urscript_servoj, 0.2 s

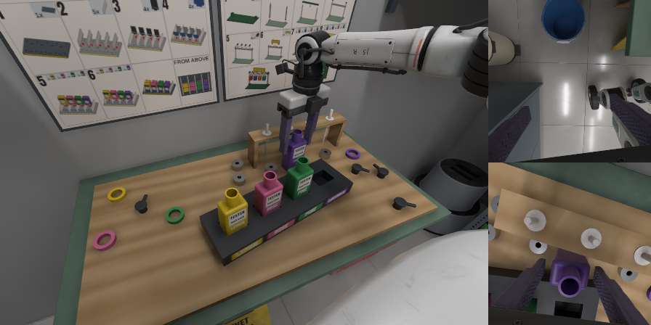R joints 113 59 -123 77 -75 80 14, 507 -450 110, 0 0 -100, -2 -100 0, 78. L joints 126 102 -122 143 -92 97 -137, 250 360 98, 0 0 -100, 0 -100 0, 128. Torso joints 392. Base. Head -32 42. Camera 141 -44 508, 63 -40 -67, -53 -85 0
servoj([1.9770, 1.0274, -2.1551, 1.3399, -1.3153, 1.4006, 0.2495]) # right
rq_move(99) # right
servoj([2.1954, 1.7773, -2.1353, 2.4938, -1.6037, 1.6961, -2.3917]) # left
rq_move(0) # left
set_torso([0.392])
set_base([0.000, 0.000, 0.0000])
set_head([-0.5587, 0.7294])

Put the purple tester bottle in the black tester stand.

rq_move(175) # right
set_base([0.000, 0.000, 0.0001])
